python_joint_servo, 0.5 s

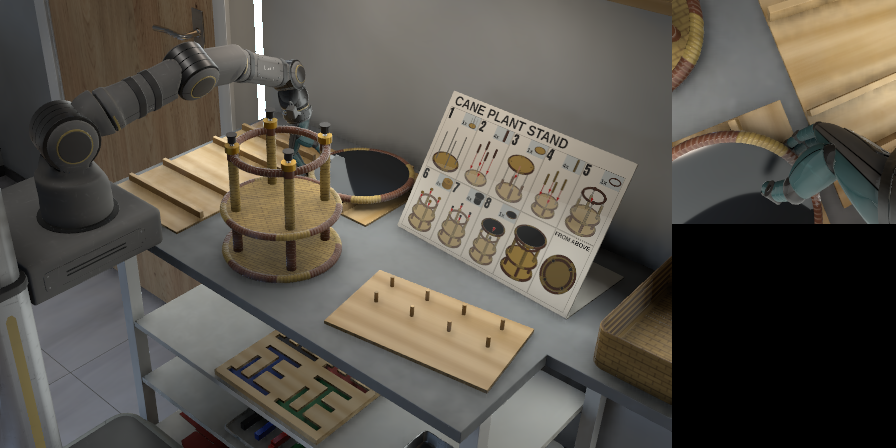R joints 15 70 30 52 -48 63 -92, 618 -92 39, 27 -74 -61, -22 57 -79, 36, tips 12 15 105, 18 64 105, 3 63 105. Torso joints 585. Base. Camera -665 -1313 1005, 62 57 -53, 68 -74 1
arm.servo_j([0.254, 1.228, 0.516, 0.901, -0.838, 1.101, -1.604])
arm.gripper.move(0.036)
arm.move_thumb(0.012, 0.015, 0.105)
arm.move_index(0.018, 0.064, 0.105)
arm.move_middle(0.003, 0.063, 0.105)
torso.move(0.585)
base.move(0.000, 0.000, 0.000)

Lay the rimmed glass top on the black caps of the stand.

arm.servo_j([0.068, 1.164, 0.312, 1.065, -1.091, 1.041, -1.246])
arm.gripper.move(0.035)
arm.move_index(0.018, 0.062, 0.105)
arm.move_middle(0.003, 0.064, 0.106)
